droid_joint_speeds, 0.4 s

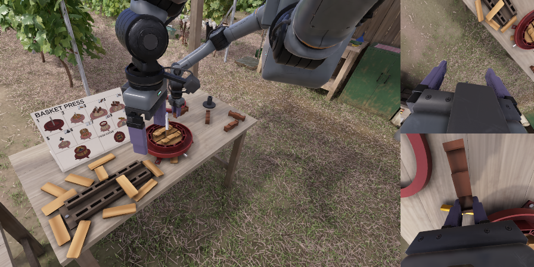R joints 54 29 -96 51 -52 -10 45, 499 -297 855, 1 0 -100, -91 42 -1, 27. L joints 1 123 -4 131 -65 23 135, 324 424 1304, 0 0 -100, 0 -100 0, 94. Torso joints 657. Base. Camera 156 756 1610, 13 -76 -63, -97 -23 8

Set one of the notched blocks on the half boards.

[0.33, -0.24, -0.05, 0.18, -0.35, -0.03, -0.31, 1.00, -0.01, 0.00, 0.01, 0.00, 0.00, -0.01, 0.01, 0.00, 0.001, 0.000, 0.000, 0.000]
